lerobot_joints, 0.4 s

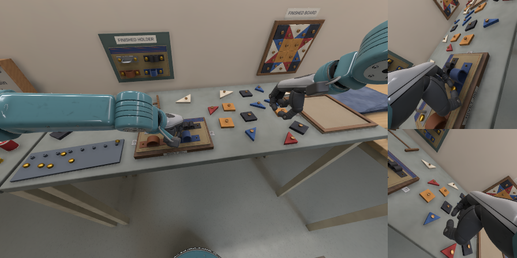R joints 142 78 -107 132 79 -77 55, 473 -309 132, 0 0 -100, 100 0 0, 4, tips 18 33 107, 18 61 108, 6 44 74. L joints 111 26 -97 117 58 -67 69, 504 6 27, 1 0 -100, -86 51 0, 4, tips 18 -33 106, 18 -59 108, 6 -45 63. Torso joints 178. Base. Head -9 46. Camera 206 -12 381, 69 -11 -72, -15 -99 0
{"right_j1.pos": 142.0, "right_j2.pos": 77.9, "right_j3.pos": -107.3, "right_j4.pos": 131.7, "right_j5.pos": 78.7, "right_j6.pos": -77.4, "right_j7.pos": 55.2, "right_grip.pos": 5, "right_thumb_x.pos": 17.9, "right_thumb_y.pos": 32.8, "right_thumb_z.pos": 106.5, "right_index_x.pos": 17.9, "right_index_y.pos": 60.7, "right_index_z.pos": 108.2, "right_middle_x.pos": 6.4, "right_middle_y.pos": 43.6, "right_middle_z.pos": 74.5, "left_j1.pos": 110.8, "left_j2.pos": 26.2, "left_j3.pos": -97.3, "left_j4.pos": 116.7, "left_j5.pos": 58.4, "left_j6.pos": -66.9, "left_j7.pos": 68.7, "left_grip.pos": 4, "left_thumb_x.pos": 17.9, "left_thumb_y.pos": -33.1, "left_thumb_z.pos": 106.0, "left_index_x.pos": 18.2, "left_index_y.pos": -59.1, "left_index_z.pos": 108.0, "left_middle_x.pos": 6.4, "left_middle_y.pos": -44.9, "left_middle_z.pos": 63.1, "t1.pos": 177.9, "forward.pos": 0.0, "left.pos": 0.0, "turn_left.pos": 0.0, "pan.pos": -8.8, "tilt.pos": 45.7}

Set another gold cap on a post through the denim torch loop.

{"right_j1.pos": 142.0, "right_j2.pos": 77.9, "right_j3.pos": -107.2, "right_j4.pos": 131.7, "right_j5.pos": 78.7, "right_j6.pos": -77.4, "right_j7.pos": 55.2, "right_grip.pos": 4, "right_thumb_x.pos": 18.0, "right_thumb_y.pos": 32.8, "right_thumb_z.pos": 106.5, "right_index_x.pos": 17.8, "right_index_y.pos": 60.5, "right_index_z.pos": 108.0, "right_middle_x.pos": 6.3, "right_middle_y.pos": 43.0, "right_middle_z.pos": 74.1, "left_j1.pos": 110.8, "left_j2.pos": 26.2, "left_j3.pos": -97.3, "left_j4.pos": 116.7, "left_j5.pos": 58.3, "left_j6.pos": -66.9, "left_j7.pos": 68.7, "left_grip.pos": 11, "left_thumb_x.pos": 18.0, "left_thumb_y.pos": -30.1, "left_thumb_z.pos": 106.5, "left_index_x.pos": 17.7, "left_index_y.pos": -64.1, "left_index_z.pos": 108.1, "left_middle_x.pos": 6.4, "left_middle_y.pos": -44.4, "left_middle_z.pos": 64.1, "t1.pos": 177.8, "forward.pos": 0.0, "left.pos": 0.0, "turn_left.pos": 0.0, "pan.pos": -8.8, "tilt.pos": 45.7}
